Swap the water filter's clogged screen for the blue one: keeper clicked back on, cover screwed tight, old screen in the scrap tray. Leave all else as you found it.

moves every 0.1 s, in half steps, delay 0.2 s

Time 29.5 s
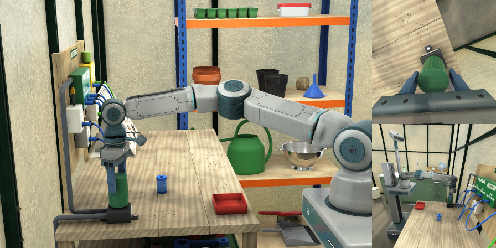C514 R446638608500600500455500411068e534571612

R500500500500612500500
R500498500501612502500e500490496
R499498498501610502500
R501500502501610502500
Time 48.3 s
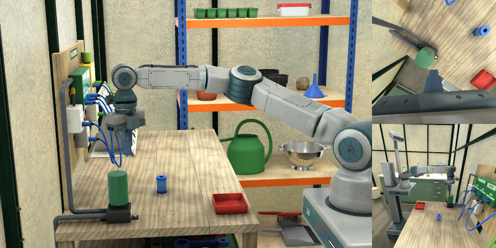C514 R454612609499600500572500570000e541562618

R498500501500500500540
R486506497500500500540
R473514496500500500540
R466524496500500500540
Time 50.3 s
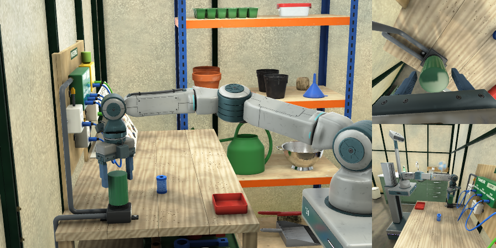C514 R446635608500600500572500570080e534576614

R500498500500500500460
R500498500500500500460
R500498500500500500460
R500500500500500500490
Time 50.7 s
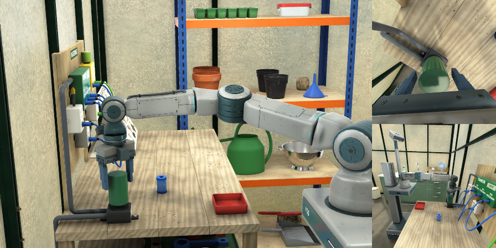C514 R446636608500600500572500570057e534576614

R500500500500500500490
R500500500500500500490
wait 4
R499496498
R499494498
R500492500
R500490500
hold
R502494499
hold
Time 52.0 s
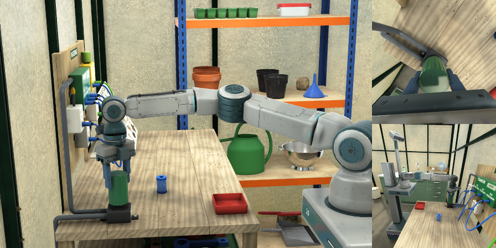C514 R446634608500600500572500569057e534575614

R500498500
hold
hold
R500472500500498500500
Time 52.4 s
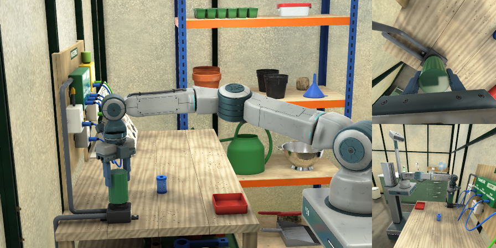C514 R446634608500600500572500570057e534575614

R502444499500496500500
R501422497500494500500
R502422499500492500500
R507428502500492500500e503472492
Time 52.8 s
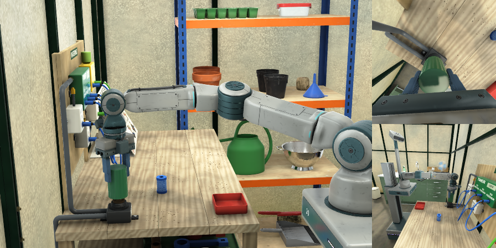C514 R446627608500600500570500571057e534570612

R520440503500492500500
R553466505500492500500
R587492507500490500500
R607518509499488498500e596482591
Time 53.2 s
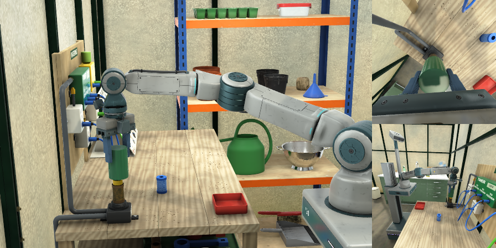C514 R449613608500600500566500575057e538563615

R611534508499488498500e595492583
R604554506499488498500e591506573
R598564504497488499500e583512562
R588578504497486499500e571526554
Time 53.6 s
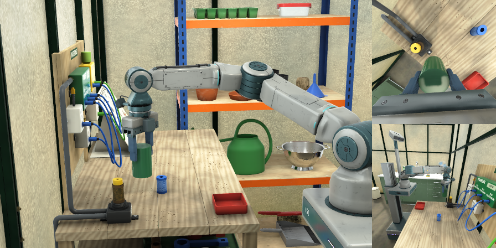C514 R470617610499600501560500580057e558560632

R575586505499486498500e557528542
R555590502499488498500e539538532
R535586501500490500500e521538522
R515572500500494500500e508536514
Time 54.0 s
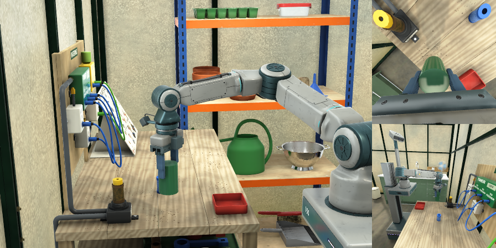C514 R486631611500600500553500585057e568564640

R506554500
R500534500500498500500
R500520500
R500510500
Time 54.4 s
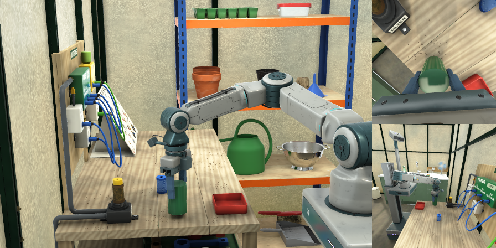C514 R490647611500600500549500587057e571572643

R500506500
R500508500
R500510500
hold
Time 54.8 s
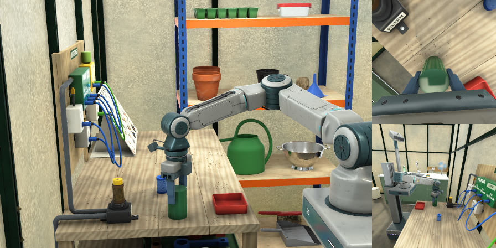C514 R490649611500600500548500588057e571573643

hold
R498500501500500500500
hold
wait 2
R500500500500500500519
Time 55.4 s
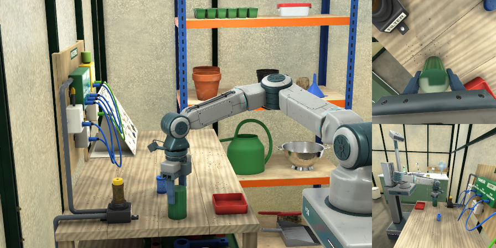C514 R490649611499600500548500588057e571573643

hold
hold
hold
hold
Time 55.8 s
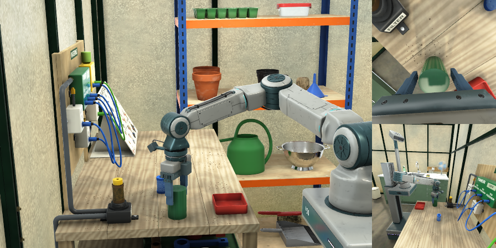C514 R490649611499600500548500588076e571573643

R502486499
R502466499
R500446500
R496432501501500504500e509468494
R480420499504496511500e505464491
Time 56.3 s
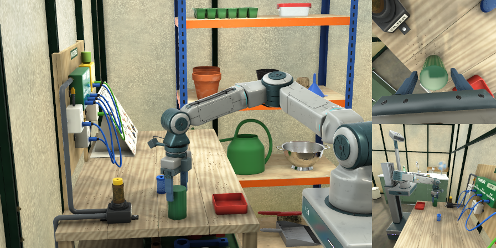C514 R490643611499600500548500588076e571569643

R456414498509490518500e497462486
R429422496511488522500e481468480
R412436494510488524500e467480476
R399450495510488526500e457490474
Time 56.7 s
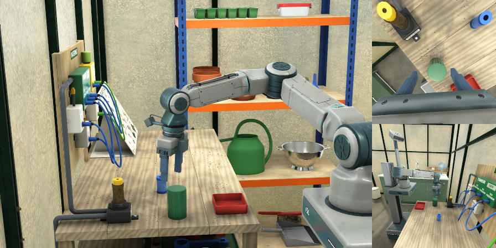C514 R484628611490599504544500590076e572563641

R393460495512488525474e450498472
R392476493512488525500e448508471
R392488493510488526500e448512471
R408506496509490522500e456518476
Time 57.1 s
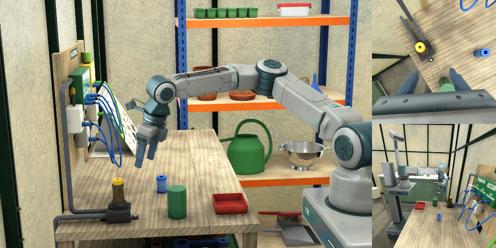C514 R460618610470595510535501594050e561561634

R428520496507492519500e466526485
R458534497505494513500e481528497
R482538498e493522503
R498528501e500514504
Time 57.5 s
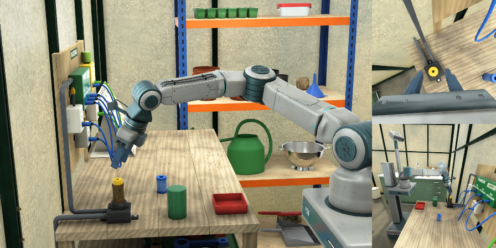C514 R445621609457590513529500596050e553565631

R500514500501500502500
hold
hold
R502516499
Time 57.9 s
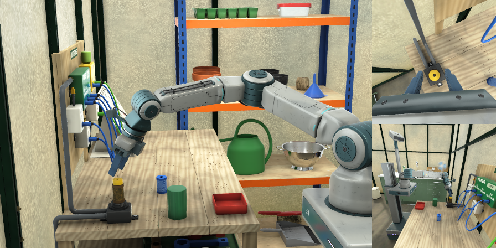C514 R445625609456589513529500596050e553567631

R504532499
R504536499
R502528499
R499516498
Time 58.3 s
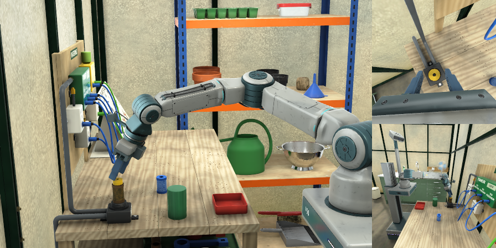C514 R445630608456589513529500596050e553569632

hold
hold
R502498499500500500460
R500498500500500500460
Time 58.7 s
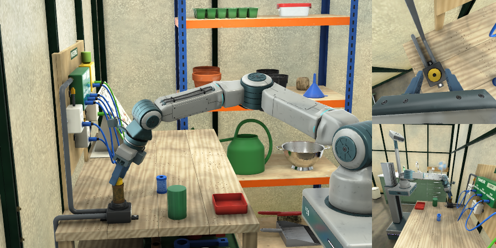C514 R445632608456589513529500596050e553570632

R500500500500500500471
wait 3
R500492500
R500486500e501502502
R500476500
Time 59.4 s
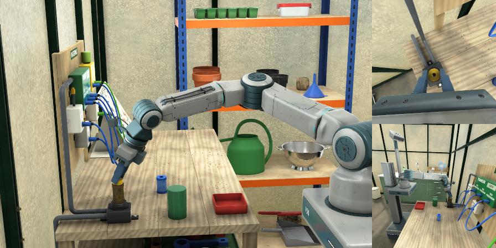C514 R445632608456589513529500596027e553569632

R500466500
R502466499
R500474500
R500482500
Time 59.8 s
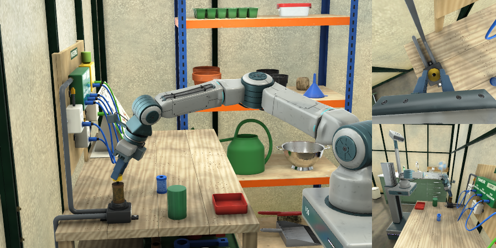C514 R445628608456589513529500596027e553568632

hold
hold
hold
R508492516500502500500
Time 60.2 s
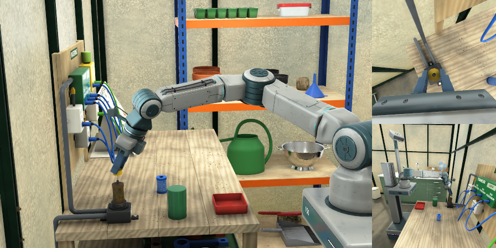C514 R445624608456589513529500596027e553566631

R520490533500504500500
R535508555500508500500e537506528
R544534569500510500500e544518536
R545558575500510500500e547526537
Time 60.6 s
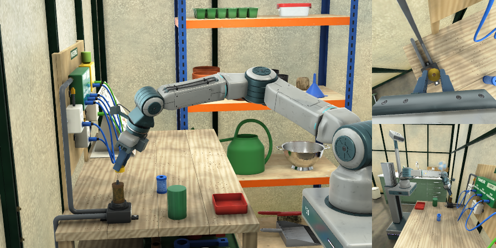C514 R449623614456589515532500595027e558566634

R543570571500510500500e541530533
R536586559500512500500e530538527
R530590548500512500500e521542522
R521590532500510500500e512542515
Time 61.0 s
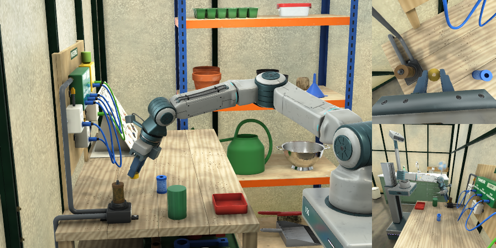C514 R457638629458589518539500592027e566572641

R514580520500508500500e501542508
R506566509e493538503
R501550502500502500500e494526500
R500530500500502500500e493514498
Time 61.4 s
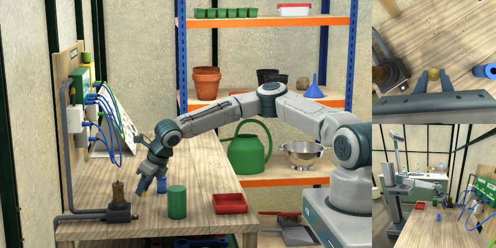C514 R461655634459589520544500590027e567581643

R500518500e496512500
R500510500
R500508500
R500506500
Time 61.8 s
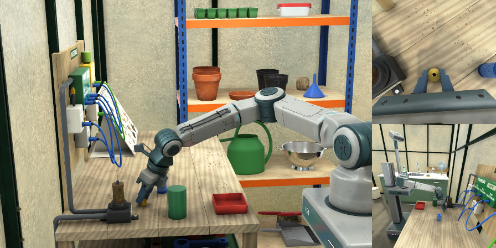C514 R460660634459589520545500589027e567584643

R502506499
hold
hold
R500500500
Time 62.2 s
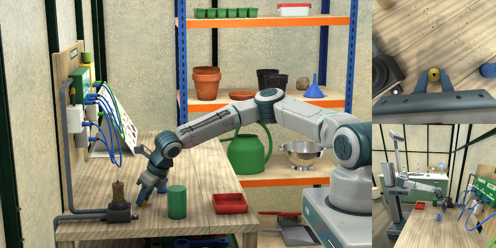C514 R460660634459589520545500589027e567584643

hold
hold
hold
R500500500500500500519
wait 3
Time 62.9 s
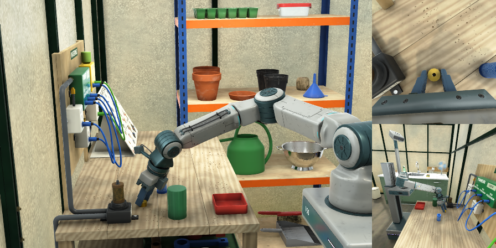C514 R460660634459589520545500589046e566584643

R500492500
R500470500
R499444498500498500500e506470500
R494418491499494498500e505458496
R488406481499490498500e496454491
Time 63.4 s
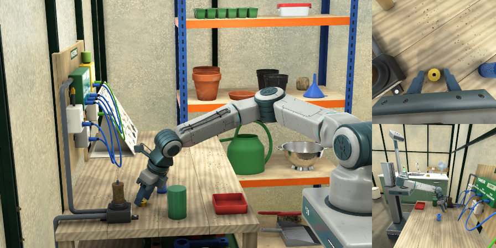C514 R460656634459589520545500589046e567580643

R480402467499490498500e487452484
R473406455499490498500e479456478
R465414445499490496500e467464472
R460426438499490496510
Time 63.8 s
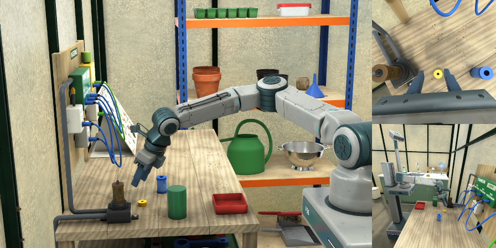C514 R458637629459590517539500592046e565571640

R453444430499490498500
R455466430499492498500
R462496442499494498500
R474522461499494498500e469518482
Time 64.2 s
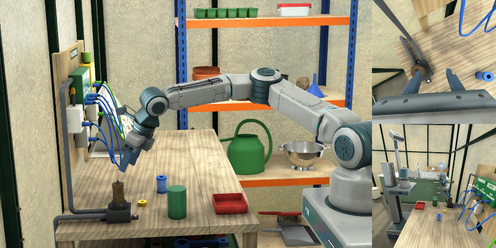C514 R449623616460590514532500595056e555565632

R488536481e483526496
R498532494
R500516500
R500506500
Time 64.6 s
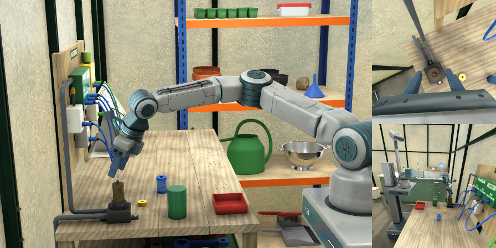C514 R445627608460591512529500596056e551569630

hold
hold
R500514500
R500530500
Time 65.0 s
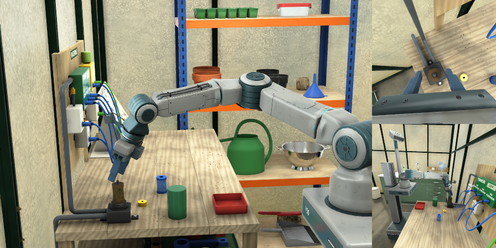C514 R445629608460591512529500596056e551569630

R500540500
R500540500e497520503
R500532500e497520503
R500524500e499514503
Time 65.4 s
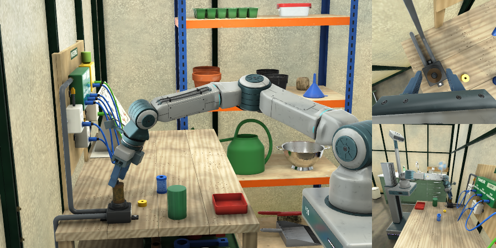C514 R445635609460591512529500596056e550572631

R500512500e501508502
hold
hold
R500498500500500500472
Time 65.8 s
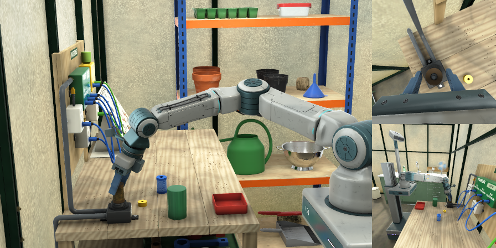C514 R445639608460591512529500596056e550574631

hold
hold
R500500500
hold
